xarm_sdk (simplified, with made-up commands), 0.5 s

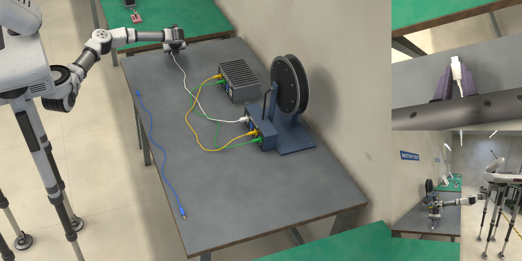R 847 420 18, 7 64 -77, 100 -10 1, 16. Base. Camera 249 -1373 1222, 27 67 -69, 92 -38 -1
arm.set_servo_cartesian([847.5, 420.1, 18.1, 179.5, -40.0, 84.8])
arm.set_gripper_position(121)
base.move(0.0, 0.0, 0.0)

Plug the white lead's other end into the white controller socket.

arm.set_servo_cartesian([850.1, 393.7, 54.1, 179.5, -40.0, 77.1])
arm.set_gripper_position(0)
